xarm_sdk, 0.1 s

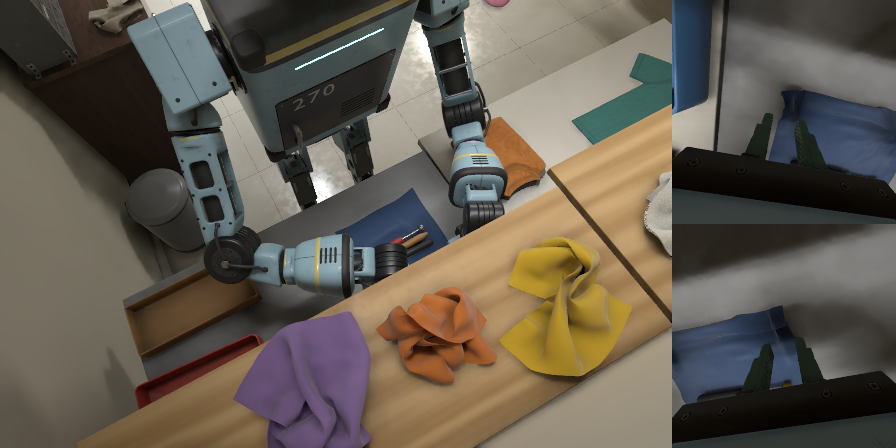R 462 -76 56, 11 -1 -99, -1 -100 1, 30. L 469 139 54, 10 0 -99, -1 -100 0, 30. Base. Camera 610 -234 1045, -35 13 -93, 47 88 -6
right.set_servo_cartesian([462.3, -75.5, 55.5, 179.7, -6.2, -0.4])
right.set_gripper_position(230)
left.set_servo_cartesian([468.8, 138.9, 53.6, -179.7, -6.0, -0.4])
left.set_gripper_position(230)
base.move(0.0, 0.0, 0.0)

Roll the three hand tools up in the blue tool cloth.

right.set_servo_cartesian([421.6, -77.5, 65.5, 179.8, -6.7, -0.4])
left.set_servo_cartesian([423.6, 139.0, 62.6, -179.6, -6.5, -0.4])
base.move(-0.2, 0.0, 0.0)
